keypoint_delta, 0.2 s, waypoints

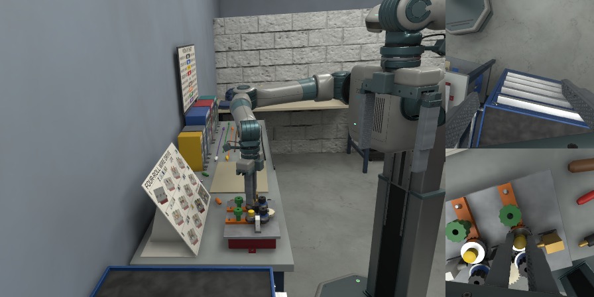R 72 565 1054, 0 100 0, 49 0 87, 19. L 315 235 602, 0 100 0, 31 0 -95, 128. Base. Camera 684, -2 33 94, 100 5 0

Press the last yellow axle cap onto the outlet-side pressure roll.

R500500500510500517492500484 L500500500500501500500501500 B500500500
